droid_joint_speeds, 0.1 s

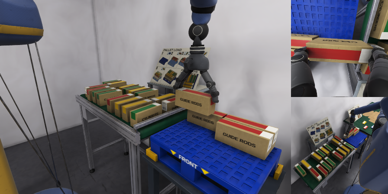R joints 90 101 -118 104 -63 -7 27, 373 -796 167, 0 0 -100, 44 90 0, 152, tips 0 -99 172, 15 98 173, -15 98 173. Torso joints 920. Base. Camera -343 -879 372, 87 39 -30, 41 -91 -2

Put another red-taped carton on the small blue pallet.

[0.00, 0.00, 0.01, 0.01, -0.02, 0.00, 0.01, 0.00, 0.000, 0.000, 0.000, 0.000, 0.000, 0.000, 0.000, 0.000, 0.000, 0.000, 0.000, 0.000, 0.00]
